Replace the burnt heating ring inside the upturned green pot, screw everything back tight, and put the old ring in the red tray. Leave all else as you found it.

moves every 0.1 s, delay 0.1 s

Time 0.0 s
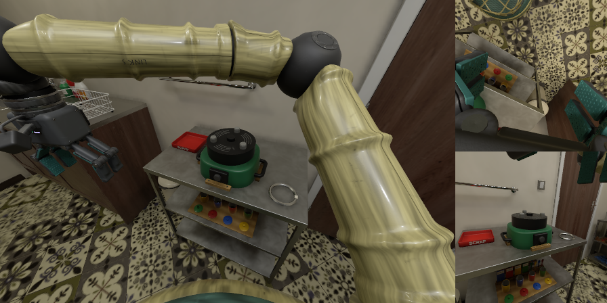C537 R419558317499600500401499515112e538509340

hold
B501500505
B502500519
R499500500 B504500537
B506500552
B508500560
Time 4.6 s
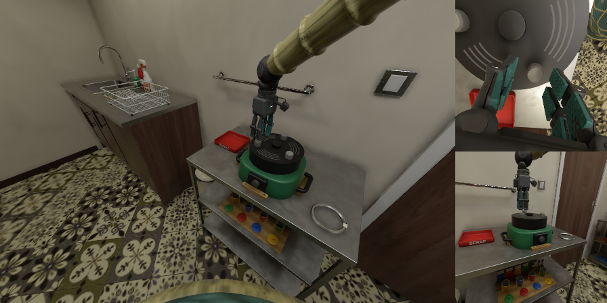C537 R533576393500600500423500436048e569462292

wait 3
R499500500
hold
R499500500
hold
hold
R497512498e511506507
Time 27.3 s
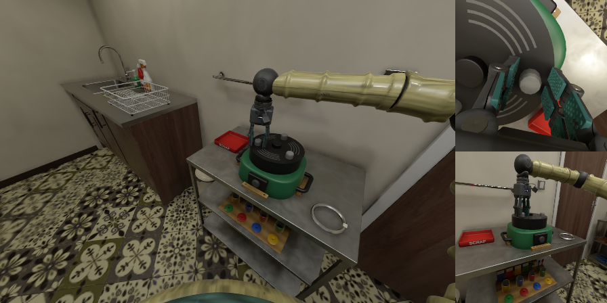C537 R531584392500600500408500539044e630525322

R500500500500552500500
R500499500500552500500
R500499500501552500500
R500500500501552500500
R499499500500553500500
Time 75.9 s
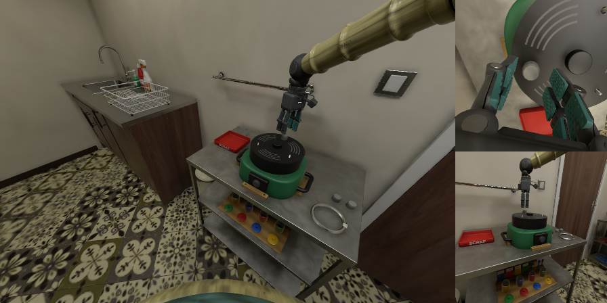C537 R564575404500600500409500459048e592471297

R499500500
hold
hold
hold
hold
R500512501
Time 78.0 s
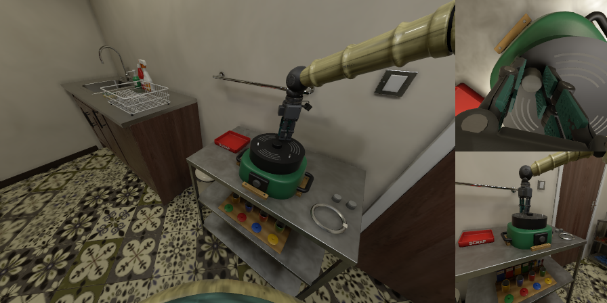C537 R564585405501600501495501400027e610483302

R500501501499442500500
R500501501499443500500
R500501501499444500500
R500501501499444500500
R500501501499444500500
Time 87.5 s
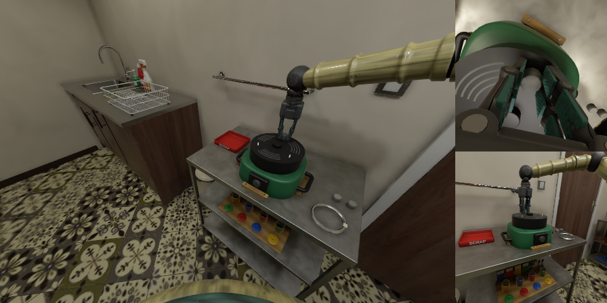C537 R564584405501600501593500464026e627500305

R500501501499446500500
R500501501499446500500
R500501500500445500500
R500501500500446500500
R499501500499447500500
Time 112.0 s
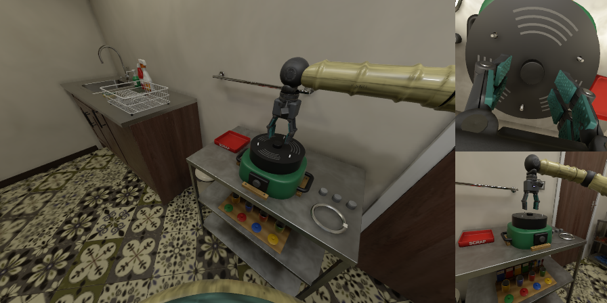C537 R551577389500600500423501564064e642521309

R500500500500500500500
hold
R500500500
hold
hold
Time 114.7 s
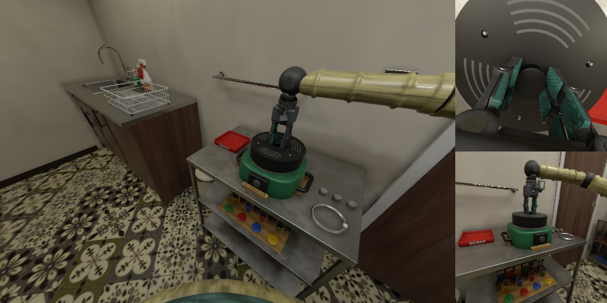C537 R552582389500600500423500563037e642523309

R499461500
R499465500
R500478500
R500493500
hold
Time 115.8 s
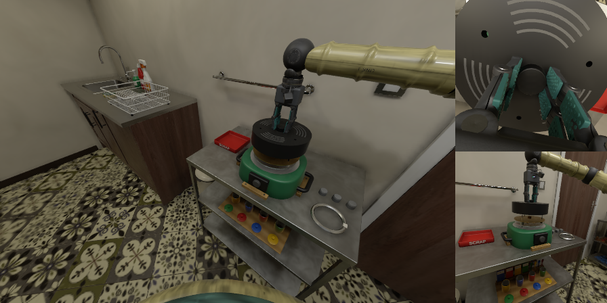C537 R552565389500600500423500563037e640517307

hold
R513499499
R529498498
R547498496
R557498496
R561497496
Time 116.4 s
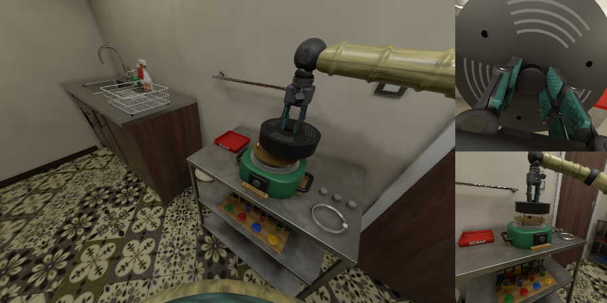C537 R563565388500600500422500563037e646519301

R562497497e528517472
R563498496
R563499497
R562500496
R561504496
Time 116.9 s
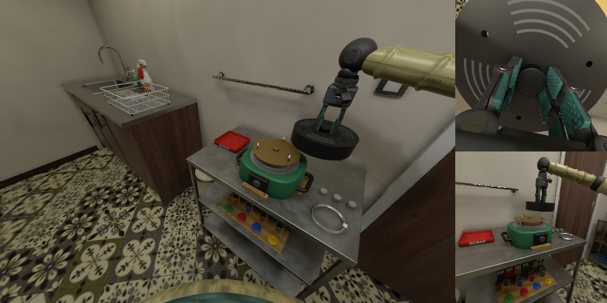C537 R597565386500600500423500563037e661528286

R558515497
R552529498
R539544499
R525553499
R512559499e510526493
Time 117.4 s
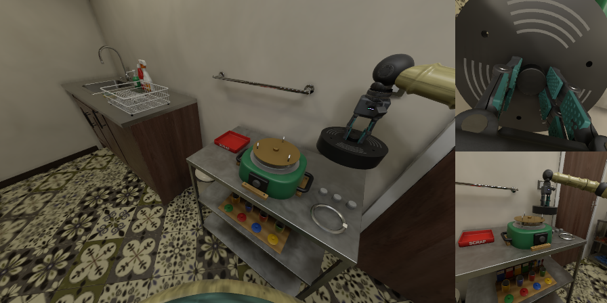C537 R626577385500600500423500563037e670538274

R503558499
R500550499
R499536500
R498523500
R499513500
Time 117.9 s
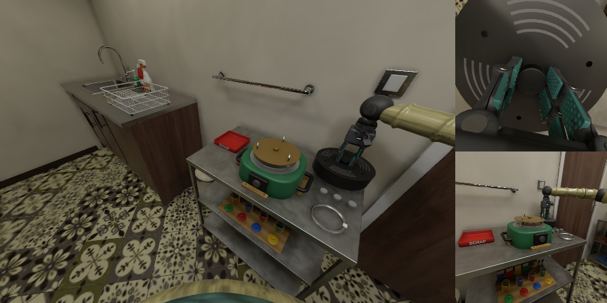C537 R630606384500600500423500563037e673549272

R500505499
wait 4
R499500500
R499501500
hold
hold
R499500500
R499500500500500500522
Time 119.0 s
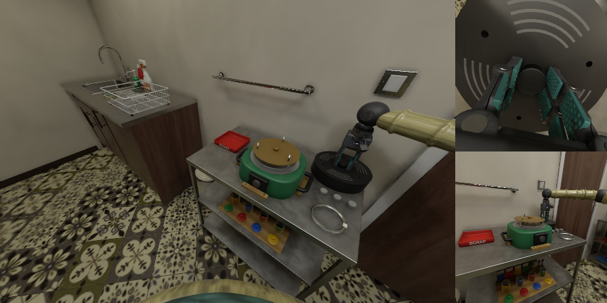C537 R630610385500600500423500563037e674550272

hold
hold
hold
R499496500
R499478500
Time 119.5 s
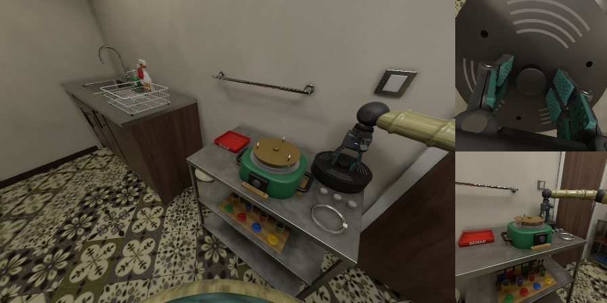C537 R630610384500600500423500563060e674550272

R497458500500500500488
R490445500
R481443501e492481508
R467449502
R455459502
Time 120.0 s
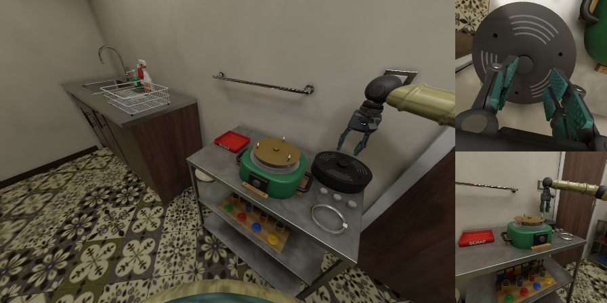C537 R624585385500600500423500563048e671542273

R445473503500499500500
R438485504
R436494504
R436499504e478487531
R436501503e477488531
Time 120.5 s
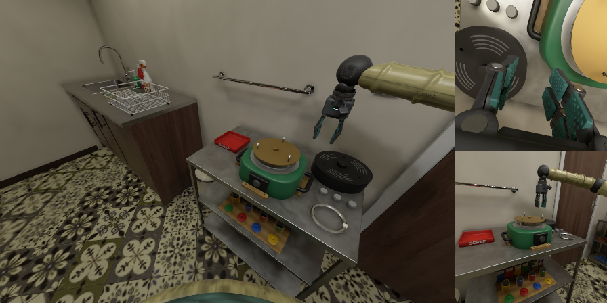C537 R593575387500600500422500563048e662531286

R437501503e474487531
R436502503e472487532
R437505503e471489532
R448510503
R462514502
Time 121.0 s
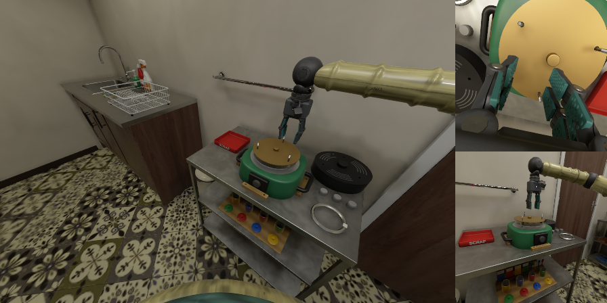C537 R559577388501600500422500563048e648524304

R480509502500499501500
R494503501
hold
hold
hold
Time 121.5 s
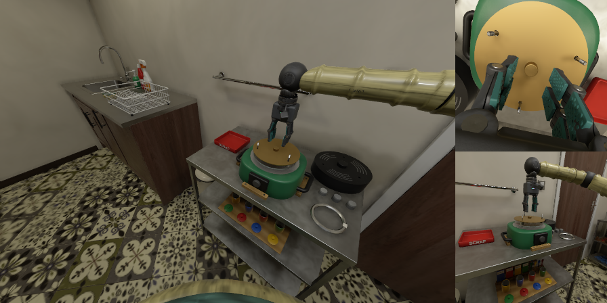C537 R551580389500600500421500562048e642523310

hold
R500513500
R500526500
R500526500
R500518500500500500460
R499507500501500500460
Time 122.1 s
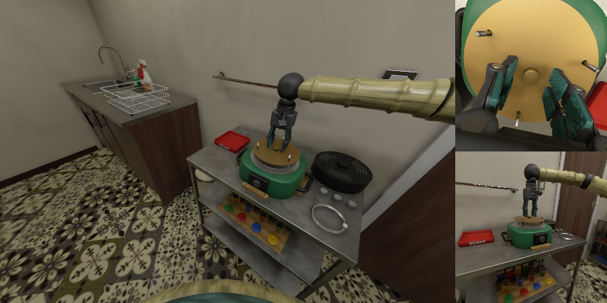C537 R551589389500600500421500562048e643526310

R499502499500500500460
R500500500500500500476
R500500500
hold
hold
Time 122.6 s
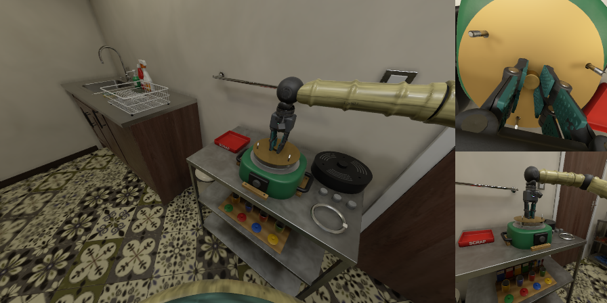C537 R551590389500600500421500562020e643527311

R500492500
R500484500
R499474499
R499471500
R499480500
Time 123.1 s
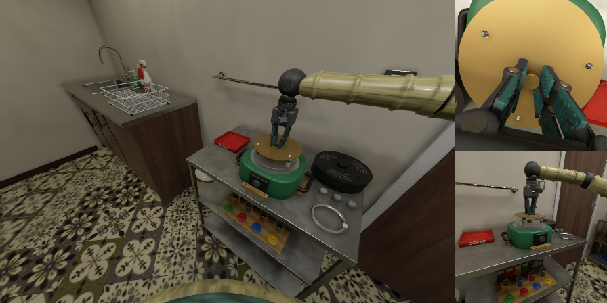C537 R551583389500600500421499562020e643525310

hold
hold
hold
hold
R513499499
R529499498
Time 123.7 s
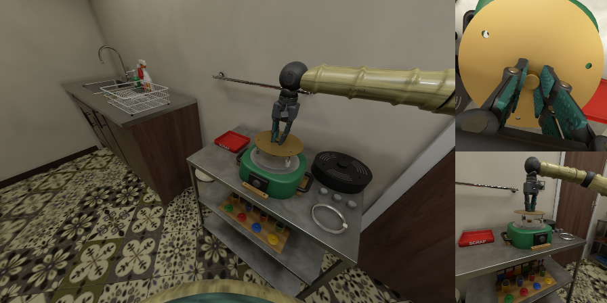C537 R551580389500600500421500562020e642523309

R545498497
R554498496e528514473
R558498496e529517471
R561498496
R561498496
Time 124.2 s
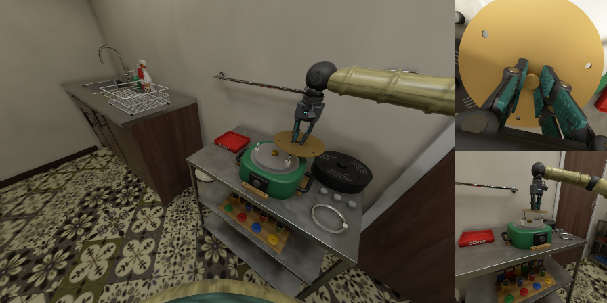C537 R576579387499600501421499562020e655529296

R561498497
R561499497
R560502497
R557511496
R553521497
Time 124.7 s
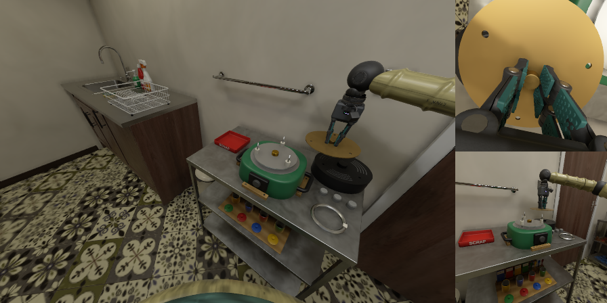C537 R609579386499600500421499562020e667536280

R542536498
R529546499
R515544499e507520495
R506535499
R500522500
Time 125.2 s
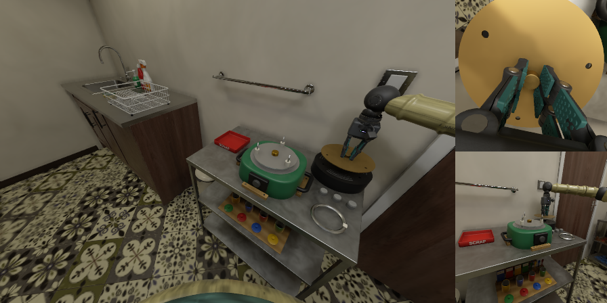C537 R629598384500600500421500562020e673546272

R499512500
R499504500
hold
hold
hold
R499500499500500500524
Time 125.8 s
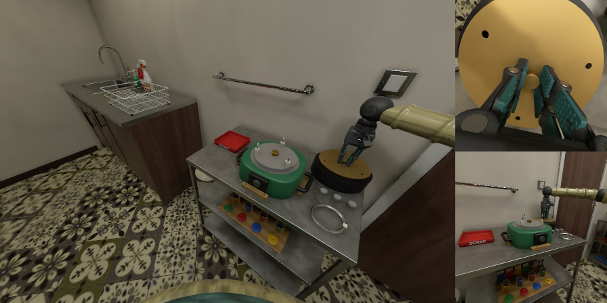C537 R630605384500600500421500562020e674549272

hold
hold
hold
R499496500
R499479500
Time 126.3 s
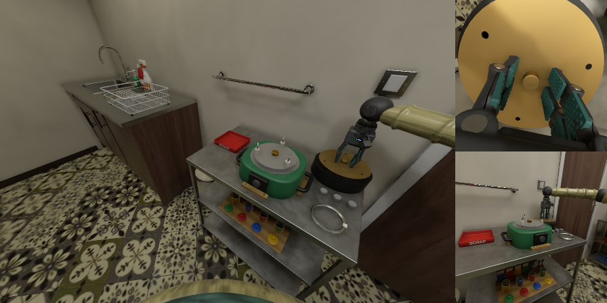C537 R630605384500600500421500562045e674549272

R497460500500500500507
R489447501
R478446501
R463456502
R451468503e485481522
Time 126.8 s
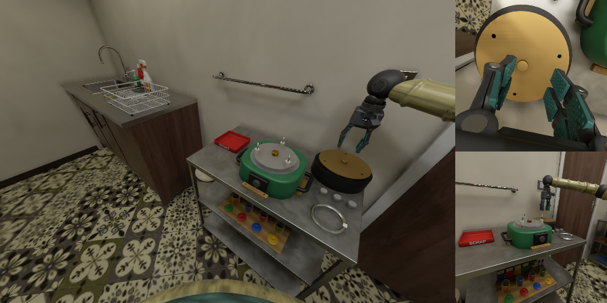C537 R623582385500600501421500562052e671541273

R442482504e483484526
R440493504e482485527
R439498504e480485528
R438500503e479487529
R437501503
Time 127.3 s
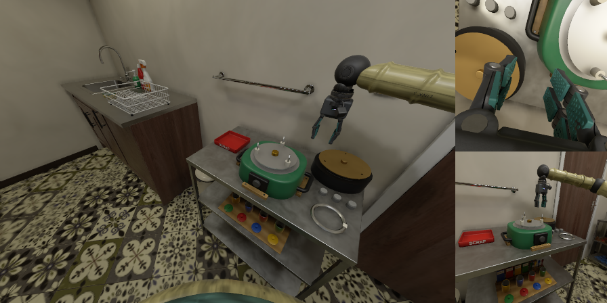C537 R592575387500600500421500562051e662531287

R437500504
R438502504
R440505503
R450510503
R463513503500501500500
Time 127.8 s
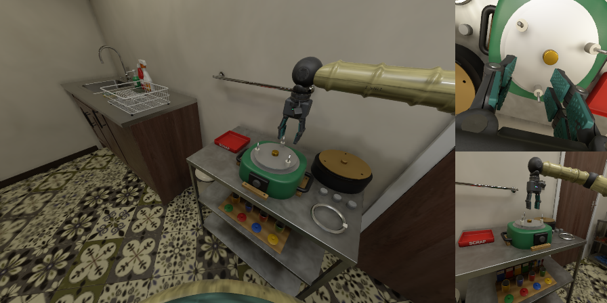C537 R559577388501600500421500562052e647524304

R481509501
R494503500
hold
hold
hold
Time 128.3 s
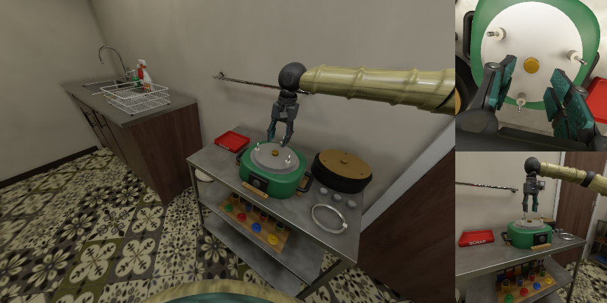C537 R551580389501600500422500562052e642522309

hold
R500512500
R500526501
R500533501
R500530500
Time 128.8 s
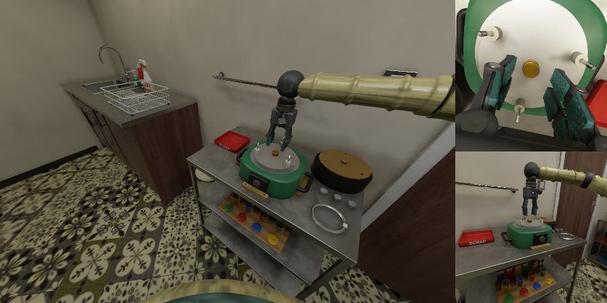C537 R551588389500600500422500562051e642525310

R500522499
R499515499500500500460e503510503
R499507500500500500460
R500502500500500500460
R500500500500500500464
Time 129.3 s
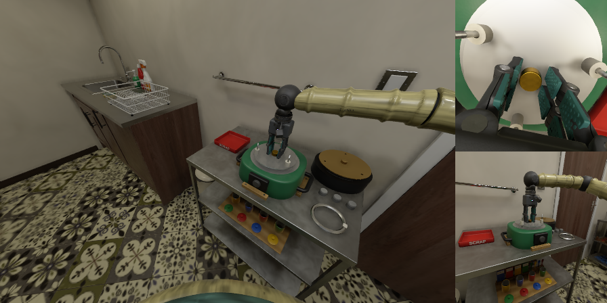C537 R551597389500600500422500562028e643530312

hold
hold
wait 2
R500493500
R500486500
R499479499
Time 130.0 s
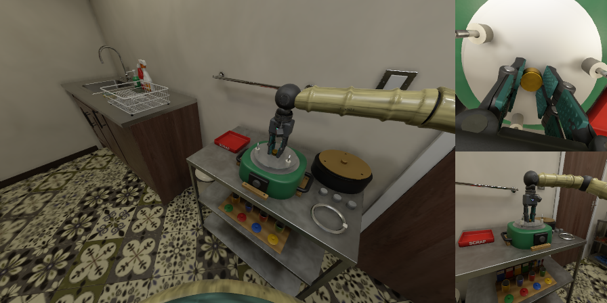C537 R551595389500600500422500562028e643529312

R499476499
R499476500
R499477500
R499477500
R499479500
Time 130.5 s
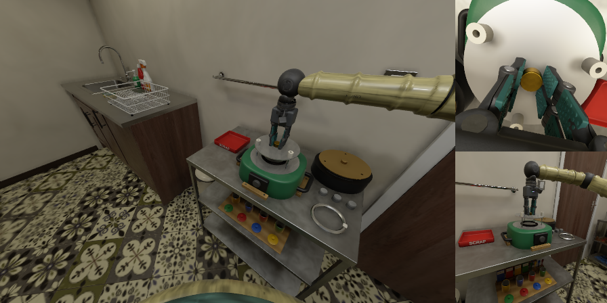C537 R551583389500600500422500562028e642525310

R499487499
R500495500
hold
hold
R492498509
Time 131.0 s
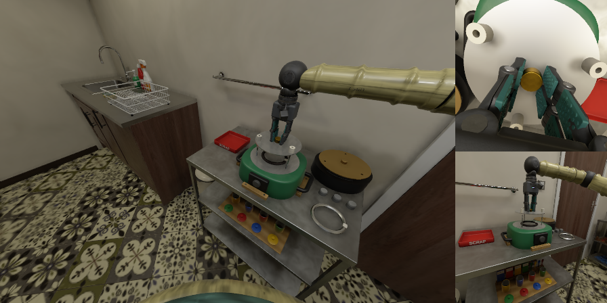C537 R551579389500600500422500562028e642523309

R485498520
R478499531
R474498536
R472497539
R470497540
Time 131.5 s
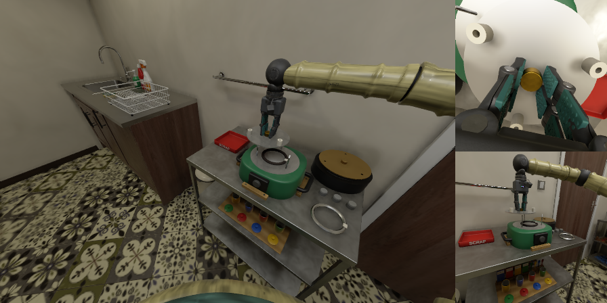C537 R542579403500600499422501562028e631522319

R470498541
R470498541
R470497541
R471498541
R471499541
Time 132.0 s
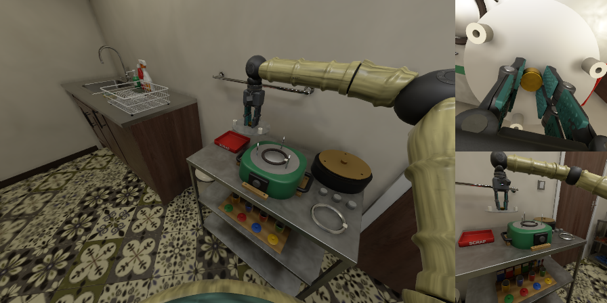C537 R526578426500600499422501562028e609523335

R470502541
R471510539
R473518537
R478528531
R483536525
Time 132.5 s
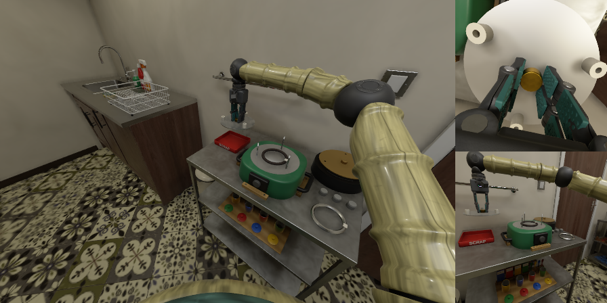C537 R511584447500600499422501562028e583530348

R489543517
R494546510
R498541503
R500531500
R500516499
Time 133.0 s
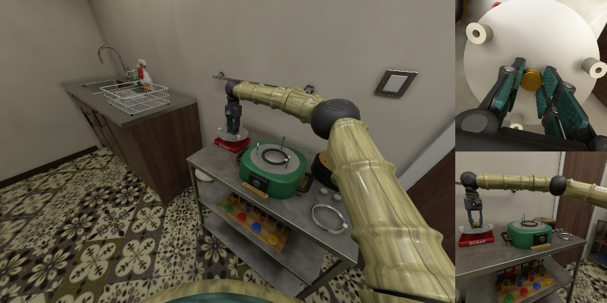C537 R507607454501600500422501562028e574543354

hold
R500499500
hold
hold
hold
R500504499
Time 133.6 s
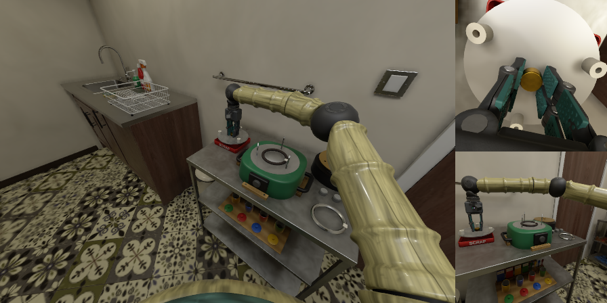C537 R507610454500600500422500562028e575546355

R500510499
R500511500
R499507500
R499503499
R500503499
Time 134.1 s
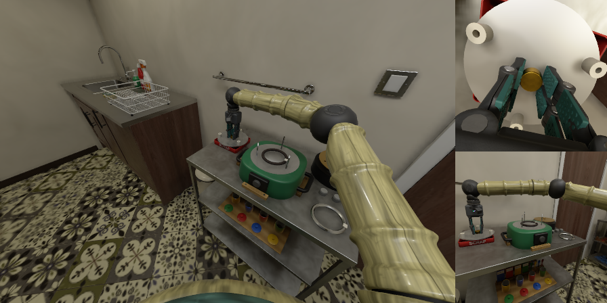C537 R507615454500600500422500562028e575548355

hold
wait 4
R500500500
R500501500
hold
hold
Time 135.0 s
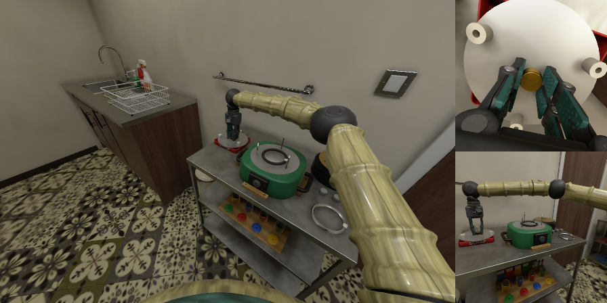C537 R507616454500600500422500562028e575549355

hold
R499500500500500500520
hold
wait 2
R500497499
R500481499
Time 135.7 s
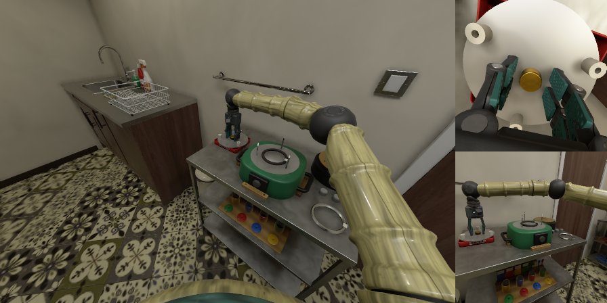C537 R506616454500600500422500562048e575549355

R501461499501501500487
R502447496501503500500
R505443492500504500500
R510446485499505500500
R517450476499505500500
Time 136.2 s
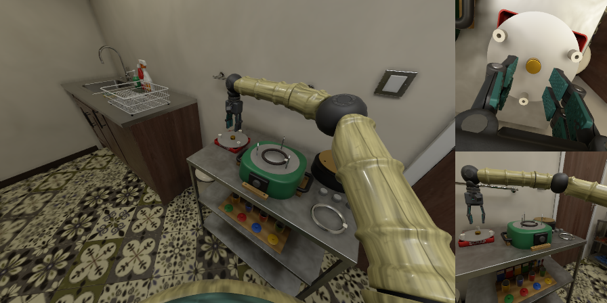C537 R508596452500600501424500565048e576538353

R524459466500505500500
R528470459500505501500
R532483454499504501500
R534491452499504500500
R534497451499505500500
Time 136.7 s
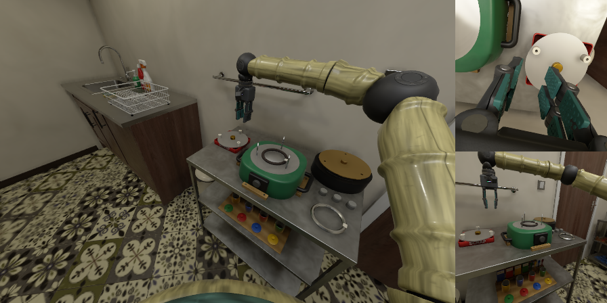C537 R520576433500600501430499572035e599524341

R534501450498505500500
R534504450498505500500
R534506452499505500500
R528509460499505500500
R520513471498504500500
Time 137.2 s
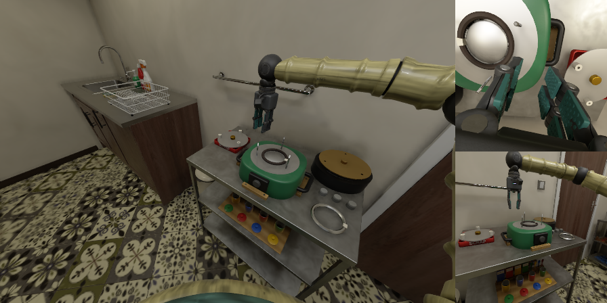C537 R539577407500600502437499578035e626520323

R510511484
R503505494499501500500
R500501499
hold
hold
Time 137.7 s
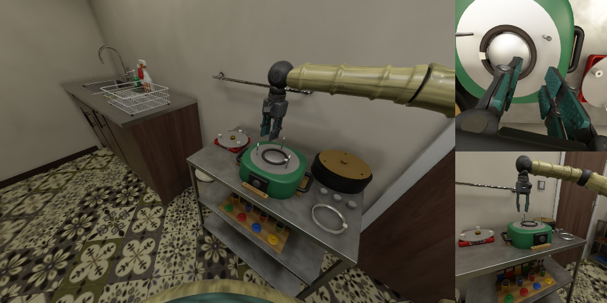C537 R544580399500600501440500580035e634521317

hold
R500515500
R500530500
R500539500
R500537499
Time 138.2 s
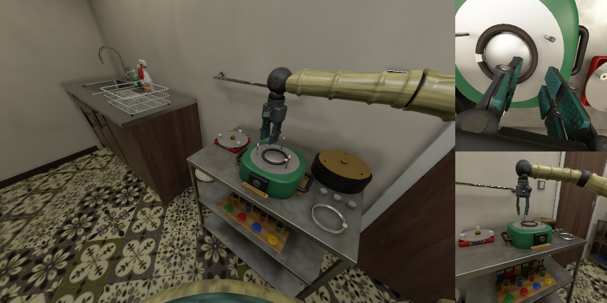C537 R544587399500600500440500580035e634524318

R500529499
R500518500500500500465
R500509500
hold
hold
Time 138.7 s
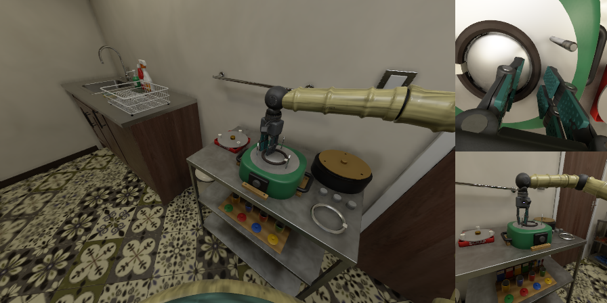C537 R544600399500600500440500580022e635529320

hold
hold
R499497500
R499491500
R500481500
R500473500
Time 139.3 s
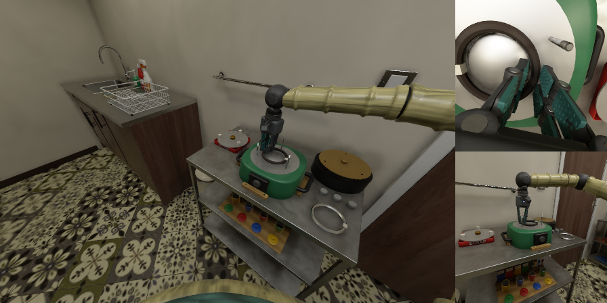C537 R544598398500600500440500580019e635528319

R499469500
R499469500
R499470500
R500474499
R500484500
